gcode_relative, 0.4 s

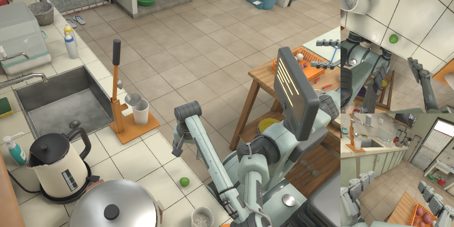R 244 -270 283, 86 42 -29, 48 -86 18, 116. L 222 388 125, 3 -13 -99, 75 66 -6, 62. Camera -146 754 906, 53 -40 -75, -57 -82 3

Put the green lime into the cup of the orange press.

T2 G91 G1 X-17.5 Y15.5 Z-25.5 A17.8 B11.6 C4.5 S61.7
